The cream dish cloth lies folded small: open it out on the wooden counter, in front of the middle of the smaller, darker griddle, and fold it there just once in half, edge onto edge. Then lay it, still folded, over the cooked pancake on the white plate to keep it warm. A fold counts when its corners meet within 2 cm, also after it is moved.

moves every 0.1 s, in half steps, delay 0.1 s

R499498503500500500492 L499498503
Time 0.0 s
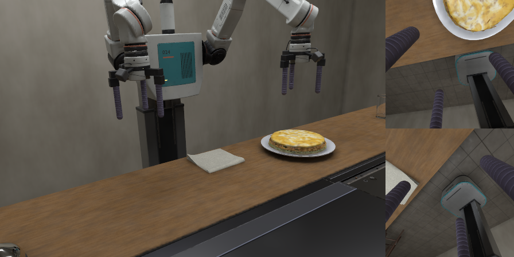C517 R461552452500600500415500448116e429436530 L590550505500600500414500448116e556445588

R510506504500498500500
R526516506500492500476
R548530510500486500500
R566544513500482500478
R578552515498480501500
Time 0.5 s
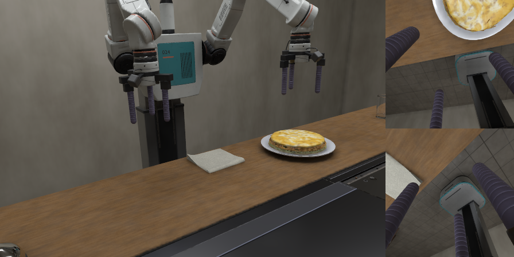C517 R469557453500600501419500442087e432438528 L590550505500600500414500448116e556445588

R582554515497478499490
R580556516499480498500
R578558515499484498500
R569556515499490498500
R557552513
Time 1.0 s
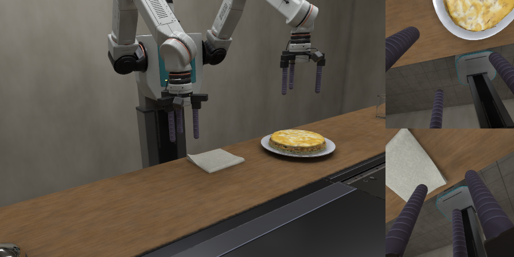C517 R491574457499600500430500428066e446446521 L590550505500600500414500448116e556445588

R539546510
R519538503
R505526502
hold
L499498503
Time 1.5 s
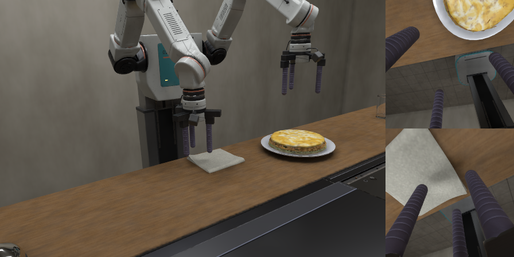C517 R499585458500600500431500428066e455454517 L590550505500600500414500448116e556445588

hold
hold
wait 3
R499496503
R497496503
hold
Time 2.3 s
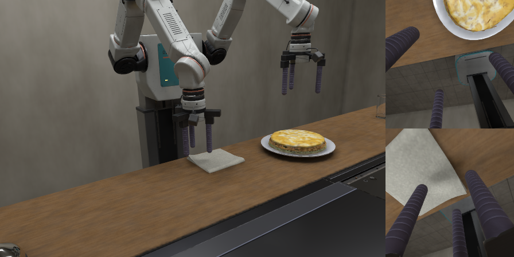C517 R499584458500600500431500428066e455453517 L590550505500600500414500448116e556445588

hold
R499500503
R501512502
R501524502
R501526502
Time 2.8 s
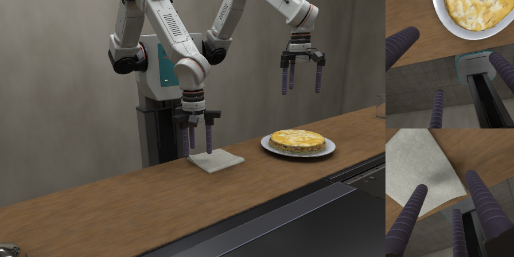C517 R499586458500600500431500428066e455454516 L590550505500600500414500448116e556445588

R498520501
R498510501
hold
hold
hold
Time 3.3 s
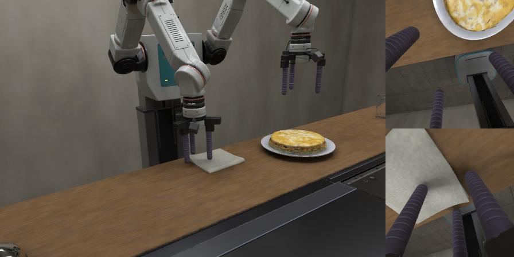C517 R499590458500600500431500428066e456456514 L590550505500600500414500448116e556445588

hold
R499500503
R499500503
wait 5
R499502503
hold
R498502501
hold
R499502503
hold
hold
R487502495
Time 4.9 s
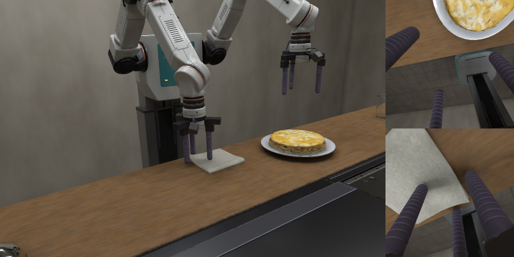C517 R499590458501600500431500428066e456457514 L590550505500600500414500448116e556445588

R475502487
R466500480
R460500478
R452502474
R446500470
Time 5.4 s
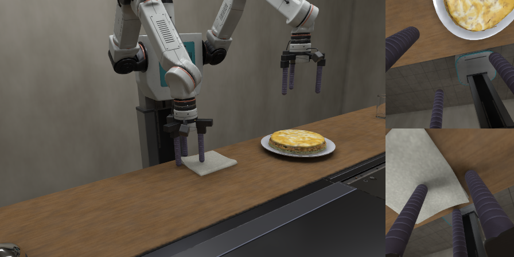C517 R491590454501600500431501428067e452457512 L590550505500600500414500448116e556445588

R446500469
R448502470
R457500475
R466500482
R483502490
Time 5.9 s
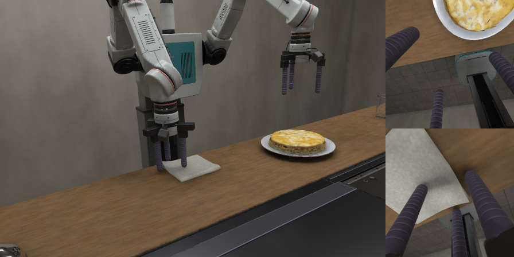C517 R479590446501600500431501428066e444457508 L590550505500600500414500448116e556445588

hold
hold
hold
hold
R496498502
R498496501498500501490
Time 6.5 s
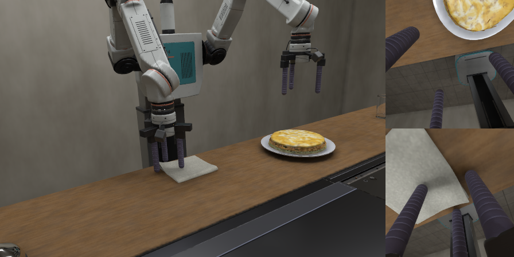C517 R478590445501600500431501428067e442457507 L590550505500600500414500448116e556445588

R500498500
R503498501500500500490
R504498500500500500490
R504498500498500501490
R504498500498500501490
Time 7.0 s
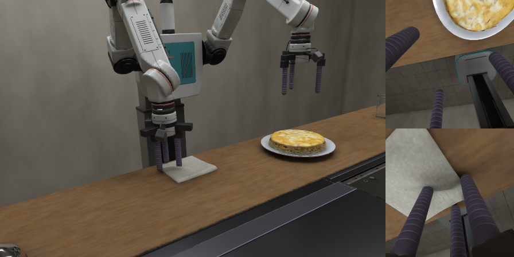C517 R478590445501600500431500428047e443457507 L590550505500600500414500448116e556445588

R503498501500500500500
hold
R501498502
hold
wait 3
R501498502500500500490
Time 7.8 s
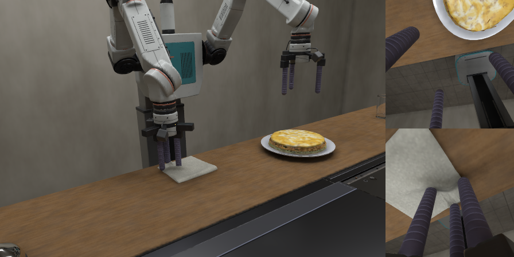C517 R479590445500600500431500428040e443458507 L590550505500600500414500448116e556445588

R503498501500500500490
R503498501500500500490
R503498501
R503498501500500500490
R503498501500500500490
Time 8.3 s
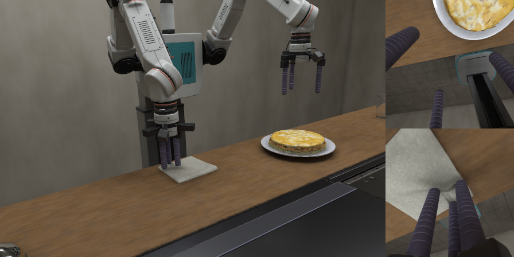C517 R480590444500600500431500428030e444458507 L590550505500600500414500448116e556445588

R503498501500500500490
R503496503
R503496503498500501490
R503498501498500501490
R501498502500500500495
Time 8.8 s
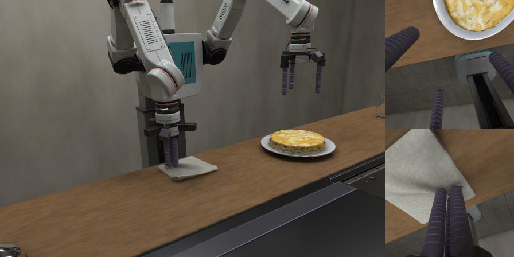C517 R481590444500600500431500428010e445458508 L590550505500600500414500448116e556445588

R499498503500500500495
R498498501500500500495
hold
hold
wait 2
R507484501
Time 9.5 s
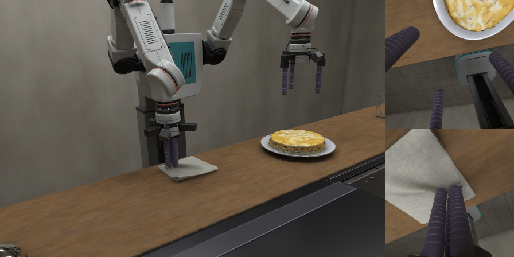C517 R480590444500600500431500428009e445458507 L590550505500600500414500448116e556445588

R516468498
R531468496
R542478496
R553486491500500500490
R560492488
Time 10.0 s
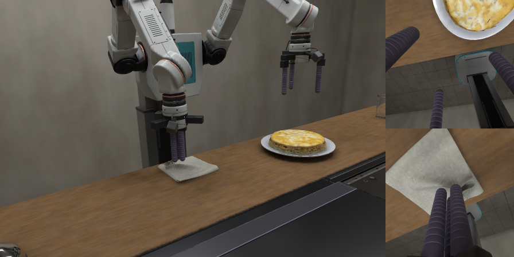C517 R487584443500600500431500428009e447458509 L590550505500600500414500448116e556445588

R547496489499504498500
R522498495
hold
R497498503
R499498503
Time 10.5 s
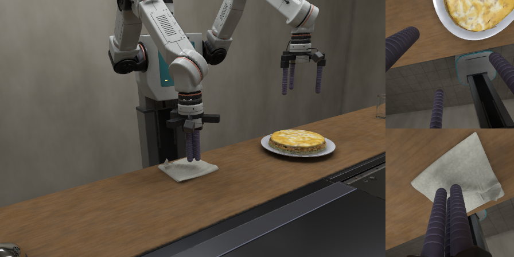C517 R497584440500600500430500429009e453461508 L590550505500600500414500448116e556445589

hold
hold
hold
hold
hold
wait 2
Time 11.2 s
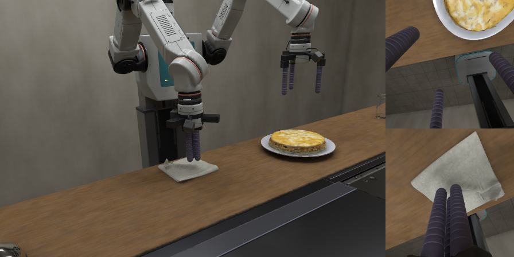C517 R497584440500600500430500429009e453461508 L590550505500600500414500448116e556445589

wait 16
R491494504500500500510
R479488507500500500540
R465486510500500500540
R455488512500498500540
R449502513500498500536
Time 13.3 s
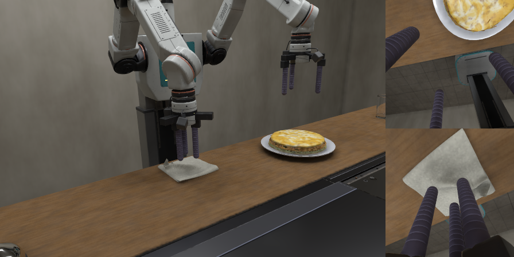C517 R491582442500600500430500429048e450459509 L590550505500600500414500448116e556445589

R453518511500498500500
R473530507
R493532503
R501528502
R501520502
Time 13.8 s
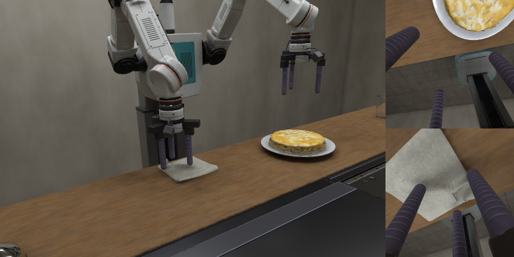C517 R483588443501600500431501428072e445458508 L590550505500600500414500448116e556445588

R499508503
hold
hold
R499500503
hold
hold
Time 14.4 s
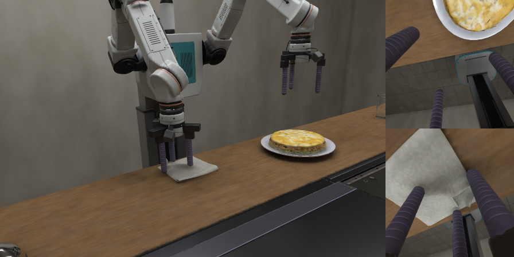C517 R484590443501600500431500428072e446459507 L590550505500600500414500448116e556445588

R501500502500500500490
R504500500500500500490
R506500500500500500490
R505500502500500500490
R505498502500500500490
R504500500500500500490
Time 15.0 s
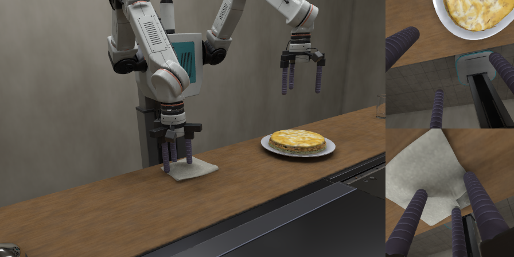C517 R485590443501600500431500428055e447460507 L590550505500600500414500448116e556445588

R503500501500500500490
hold
hold
R497500503500498500510
R495498504500498500520
